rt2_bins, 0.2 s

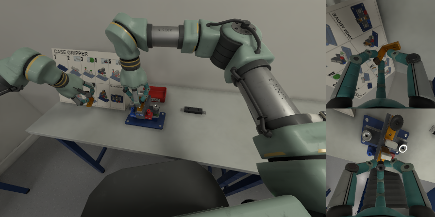R 473 36 175, 1 0 -100, -51 -86 0, 19, tips 0 -17 146, 15 8 146, -15 8 146. L 583 278 148, 52 -5 -85, -85 8 -53, 24, tips 0 26 147, 16 -7 148, -16 -7 148. Base. Camera 106 -10 504, 68 -10 -72, -15 -99 0

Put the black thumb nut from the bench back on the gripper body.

0 129 128 126 128 128 128 247 128 128 128 128 128 128 128 128 128 128 128 128 128 128 128 237 128 128 128 128 128 128 128 128 128 128 128 128
